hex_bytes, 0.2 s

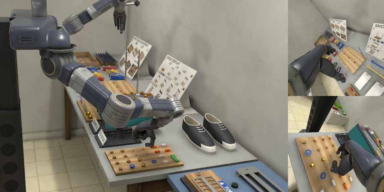R 33 691 1318, -4 100 3, -85 -5 53, 14, tips 17 26 107, 17 68 108, 6 43 74, -10 40 66, -21 39 60. L -115 324 2089, 0 100 0, -1 0 -100, 96, tips 15 12 123, 21 -106 124, 4 -106 125, -13 -107 122, -28 -104 102. Base. Camera 753, 2 33 94, 100 -6 0

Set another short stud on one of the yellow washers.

8DC7B29487FF823731DA3800800800800800800800800800800800800800800800800800800800800800000800800800800800800800800800800800800800800800800800800
